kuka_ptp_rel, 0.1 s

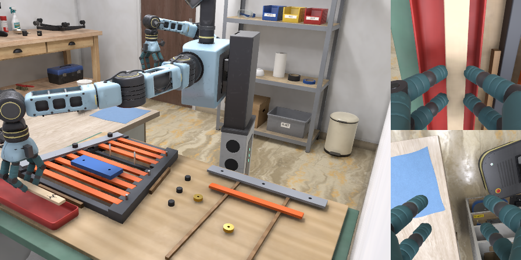R joints 111 64 -92 118 -74 100 75, 401 -239 198, 0 0 -100, -94 34 0, 60, tips 19 -38 131, 19 38 131, -19 37 131, -19 -38 131. L joints 92 83 -95 42 -86 88 -144, 343 723 72, 0 -2 -100, -22 -97 2, 16, tips 18 16 130, 19 -16 130, -19 -16 130, -19 16 130. Torso joints 659. Base. Camera -334 1382 587, 27 -89 -38, -95 -30 4

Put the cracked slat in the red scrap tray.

R: PTP_REL {A1 -0.02, A2 -0.06, A3 -0.01, A4 -0.07, A5 -0.01, A6 -0.01, A7 -0.02}
L: PTP_REL {A1 -0.02, A2 -0.11, A3 -0.04, A4 -0.17, A5 0.05, A6 -0.01, A7 -0.06}
L: GRIP(1.3)
